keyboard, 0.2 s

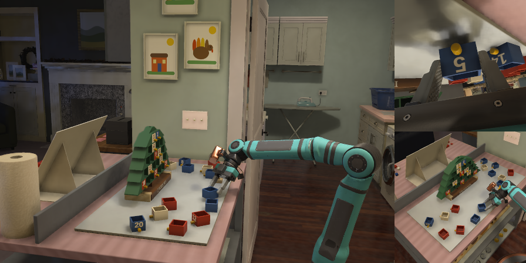R 88 583 1637, -52 71 -47, 67 0 -74, 50. Base. Camera 638, 0 19 98, 100 -2 0

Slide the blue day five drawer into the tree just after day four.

> a21 r29 w15 e7 x6
